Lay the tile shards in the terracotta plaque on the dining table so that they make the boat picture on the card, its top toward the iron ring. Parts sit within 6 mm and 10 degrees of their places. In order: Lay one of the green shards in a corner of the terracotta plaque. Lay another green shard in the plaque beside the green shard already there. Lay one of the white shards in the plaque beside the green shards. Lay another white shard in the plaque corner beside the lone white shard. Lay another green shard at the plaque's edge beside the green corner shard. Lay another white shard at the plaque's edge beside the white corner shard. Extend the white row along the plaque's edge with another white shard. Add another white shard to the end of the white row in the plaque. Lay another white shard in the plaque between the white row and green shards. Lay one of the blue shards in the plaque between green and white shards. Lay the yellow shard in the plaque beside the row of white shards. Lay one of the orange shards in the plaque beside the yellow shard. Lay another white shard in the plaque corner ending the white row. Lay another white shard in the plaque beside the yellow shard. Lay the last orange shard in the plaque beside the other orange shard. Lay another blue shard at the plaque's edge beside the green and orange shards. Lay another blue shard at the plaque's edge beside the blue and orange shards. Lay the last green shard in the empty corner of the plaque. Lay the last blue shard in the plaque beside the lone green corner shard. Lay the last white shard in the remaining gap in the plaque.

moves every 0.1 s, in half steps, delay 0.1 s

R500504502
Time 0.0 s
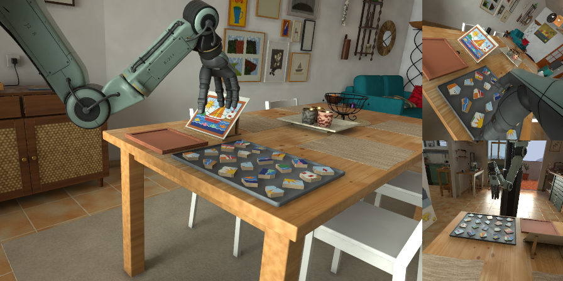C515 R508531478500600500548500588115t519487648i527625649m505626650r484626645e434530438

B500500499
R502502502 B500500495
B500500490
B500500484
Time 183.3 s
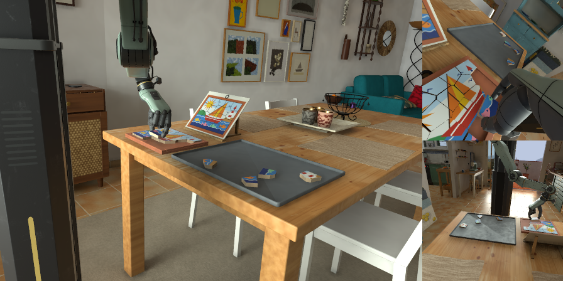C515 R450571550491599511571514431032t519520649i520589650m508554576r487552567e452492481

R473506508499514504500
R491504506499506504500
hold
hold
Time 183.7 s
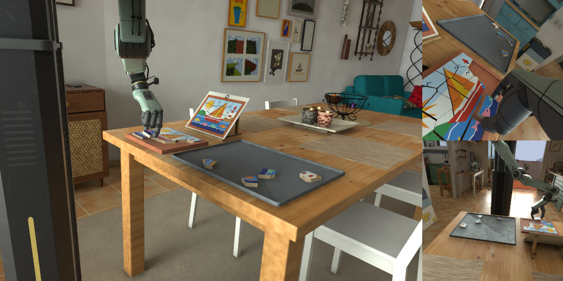C515 R446572551490599511566515427032t519520649i520589650m508554576r487552567e450489485

hold
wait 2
R500500502t502512499i501490499
hold
hold
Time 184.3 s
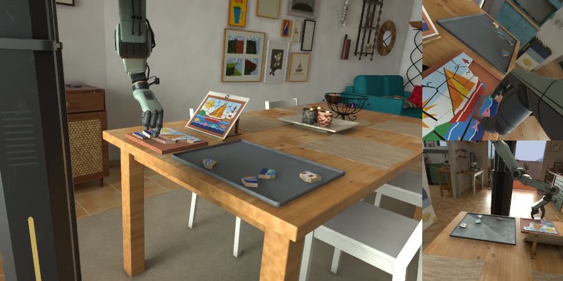C515 R446572551490599511566515427031t520521649i520589650m508554576r487552567e450489485

hold
R500512502
R501520504
R501522504
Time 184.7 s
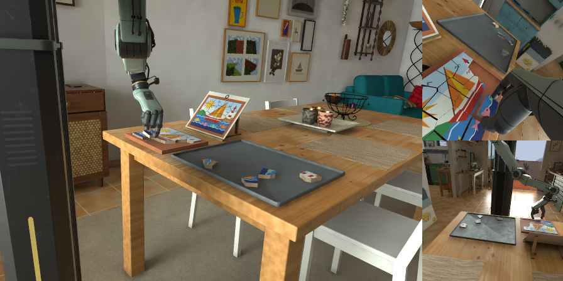C515 R446573551490599511566515427031t520521649i519590650m508554576r487552567e450488486

R501520504
R502518500
R502514500
R501508504t499511498
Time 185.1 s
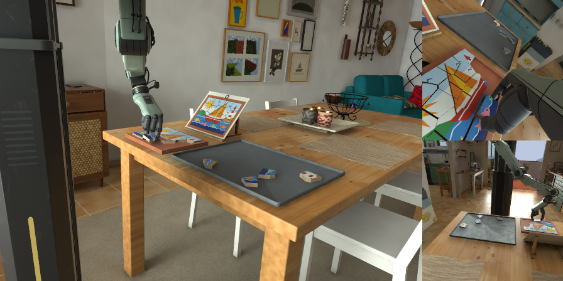C515 R446577551490599511566515427031t520521649i519590650m508554576r487552567e450486487

R499504506
R499504504
hold
hold
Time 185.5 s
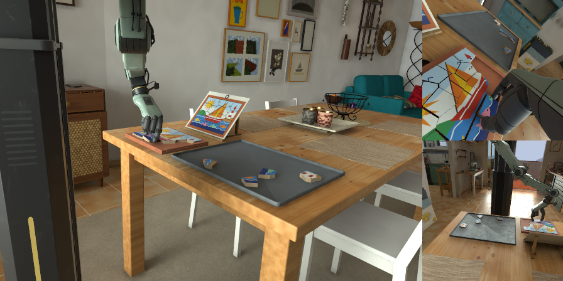C515 R446577552489599511566515427031t519521649i519590650m508554576r487552567e449485488

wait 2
R504504501
hold
Rt501508499i501491499
Rt500503500i500497500
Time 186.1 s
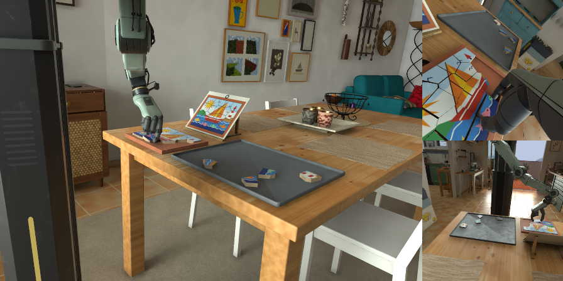C515 R446577552489599511566515427031t519521649i519590650m508554576r487552567e449486488

Rt500499500i500501500
hold
Rt500499500i500501500
Rt500499500i500501500
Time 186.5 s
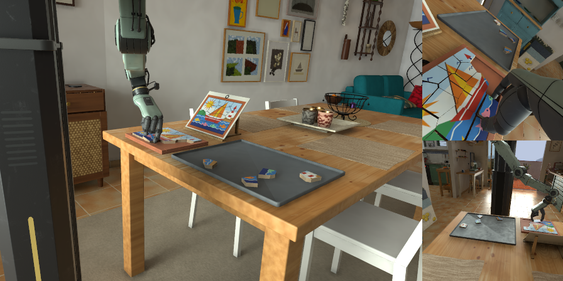C515 R446577552490599511566515427033t519520649i519591650m508554576r487552567e449485488

Rt500497500i500504500m500499505r500498505
Rt500498500i500503500m500500507r500497508
Rm500500507r500498509
Rm500500507r500499507
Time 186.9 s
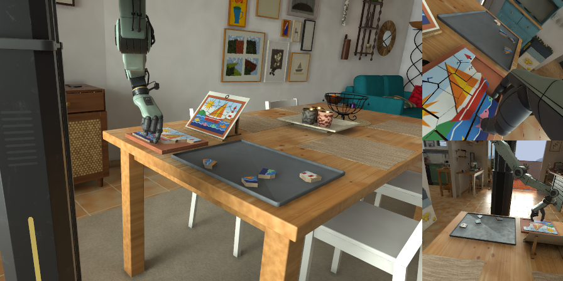C515 R446577552490599511566515427036t519518649i519594650m508553582r487549573e449485488

R502502502i500501500m500499506
R502494500t500497500i500503500m500499505r500500503
R506488497500498500500
R519482491500490498500r500500501
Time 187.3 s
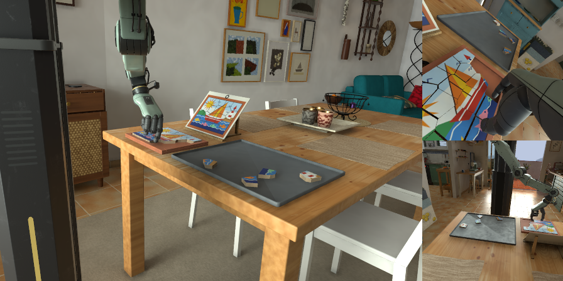C515 R446576552490599511566515427038t519517649i519596650m508552589r487549579e450486488

R536478482500482498500
R548482472500474498500
R559488464500468498500
R565490461498464498500
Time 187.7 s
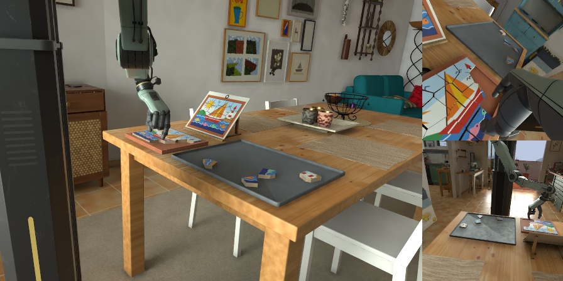C515 R454571546489599509577514438040t519515649i519597650m508552589r487549580e453496477

R574492455497458496500
R581496450499454496500
R588498445499450496500
R597498437499444494500
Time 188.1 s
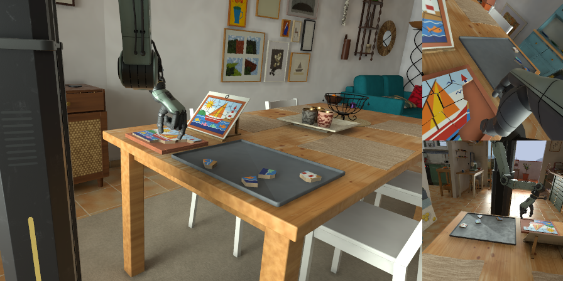C515 R473569534488599504595512471040t519515649i519597650m508552589r487549580e462509452

R603498434499442494500
R603500434501442494500
R599502439501444494500
R592504442501448494500
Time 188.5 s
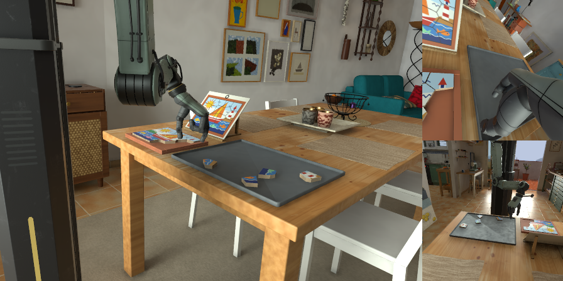C515 R495568519491600499599509515040t519515649i519597650m508552589r487549580e467515427

R584504446501452494500
R579504451503456493500
R572504456503460495500
R564506459501464496500
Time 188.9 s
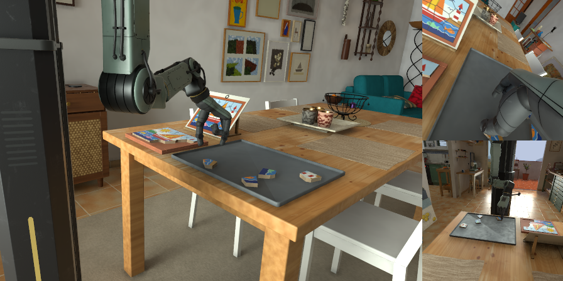C515 R512568508494600498588506547040t519515649i519597650m508552589r487549580e464515411

R563508461501466496500
R561508464502466498500
R557508464502468498500
R555506465501470496500
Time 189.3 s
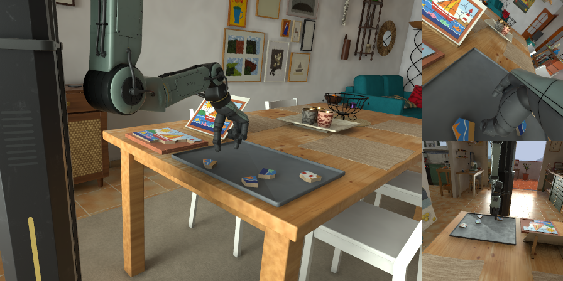C515 R523568500496600497575505566040t519515649i519597650m508552589r487549580e460514409

R555508465501470496500
R557510464502468498500
R557510466502468498500
R557510466502468498500
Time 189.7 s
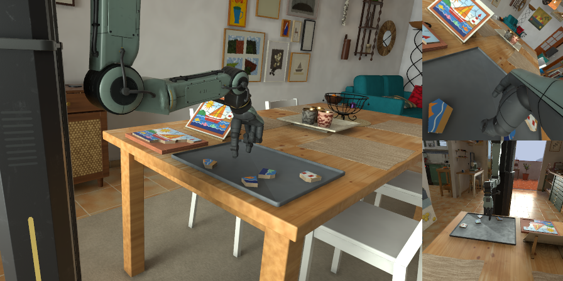C515 R537570491499600499554502584040t519515649i519597650m508552589r487549580e459515413

R559512464500468498500
R563514461502466498500
R564518459502464498500
R551516467500472500500
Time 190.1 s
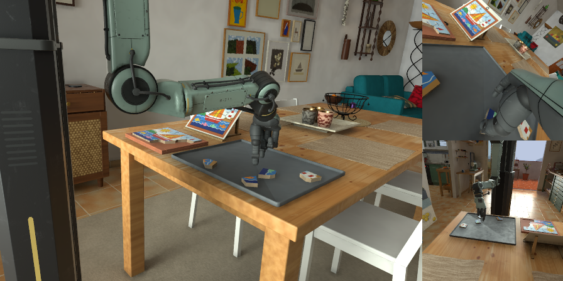C515 R548572484500600500534500594040t519515649i519597650m508552589r487549580e465515418

R535512480500482500500
R517508491500490500500
R506506497
hold
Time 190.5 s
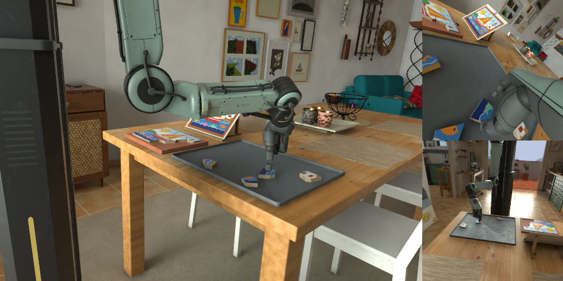C515 R554573480500600501522499598040t519515649i519597650m508552589r487549580e474515421

hold
R500516502498502498500
R498528502
R498530500
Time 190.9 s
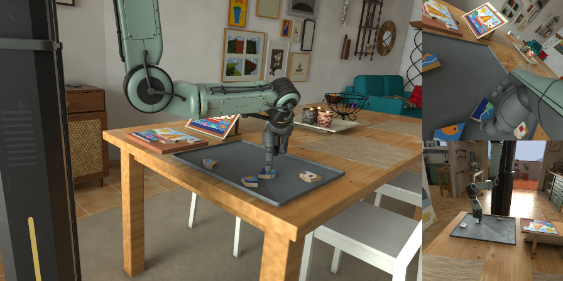C515 R554575480500600500523500597040t519515649i519597650m508552589r487549580e474515421

R502526500t500501500i500499500
R502520500
R502514502
R502508502
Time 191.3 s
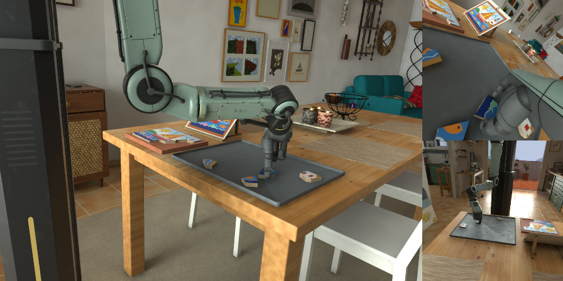C515 R554580480501600500523500597039t519516649i519596650m508552589r487549580e473515421

hold
Rt500502500i500498500
Rt500505500i500495500
Rt500508500i500492500
Rt500505500i500494500
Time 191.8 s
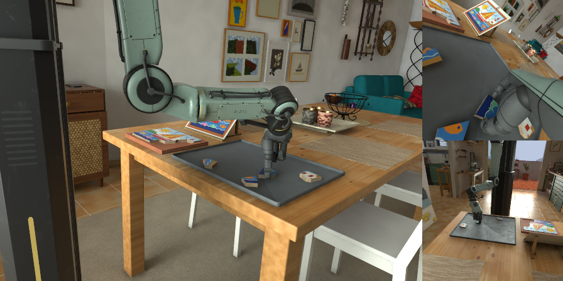C515 R554580480501600500523500597033t519520649i519592650m508552589r487549580e473515421

Rt500504500i500494500
Rt501502499i501495499
Rt501507499i501492499m500500497r500500497
Rt501511498i502489498m500500496
Rr500500496
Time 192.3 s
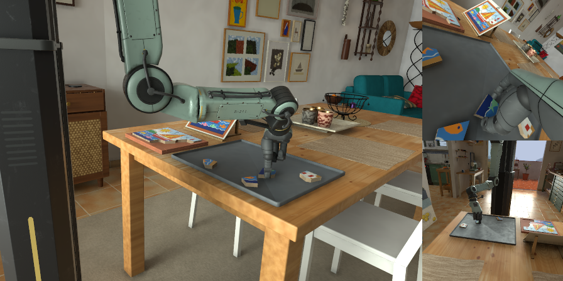C515 R554580480501600500523500597031t519520649i520589650m508552588r487549578e473515421

Rt500512498i501488498m500500496r500500497
Rm500500496r500500497
Rt501512499m500500496r500500497
Rm500500496r500500497
